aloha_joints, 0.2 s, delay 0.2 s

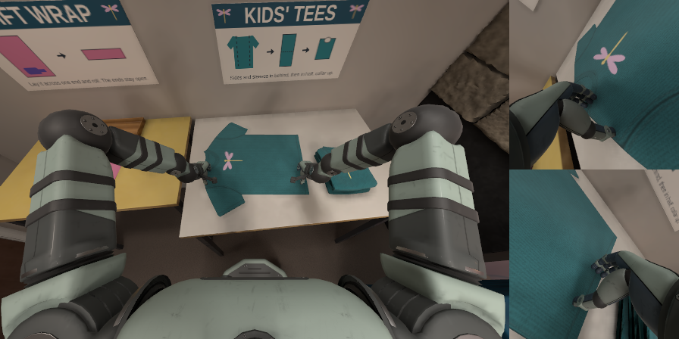R joints 111 18 15 103 10 28 -15, 534 -209 18, 1 1 -100, 100 -1 1, 59, tips 13 4 105, 17 75 105, 3 76 105, -10 76 102. L joints 110 22 19 103 13 28 -21, 532 216 15, -1 0 -100, -100 1 1, 60, tips 13 -3 105, 17 -75 105, 4 -76 105, -10 -76 102. Torso joints 757. Base. Head 0 56. Camera 126 0 678, 56 0 -83, 0 -100 0
[1.924, 0.382, 0.326, 1.791, 0.230, 0.481, -0.358, 0.74, 0.013, -0.003, 0.105, 0.017, -0.075, 0.105, 0.004, -0.076, 0.105, -0.010, -0.076, 0.102, 1.943, 0.311, 0.264, 1.800, 0.183, 0.497, -0.267, 0.73, 0.013, 0.004, 0.105, 0.017, 0.075, 0.105, 0.003, 0.076, 0.105, -0.010, 0.076, 0.102, 0.757, 0.000, 0.000, 0.000, 0.000, 0.979]

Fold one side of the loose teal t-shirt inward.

[1.912, 0.379, 0.325, 1.782, 0.224, 0.483, -0.360, 0.75, 0.012, -0.003, 0.105, 0.017, -0.076, 0.106, 0.004, -0.076, 0.105, -0.010, -0.076, 0.102, 1.932, 0.308, 0.264, 1.792, 0.179, 0.500, -0.268, 0.74, 0.013, 0.003, 0.105, 0.017, 0.075, 0.105, 0.004, 0.076, 0.105, -0.010, 0.076, 0.102, 0.757, 0.000, 0.000, 0.000, 0.001, 0.978]
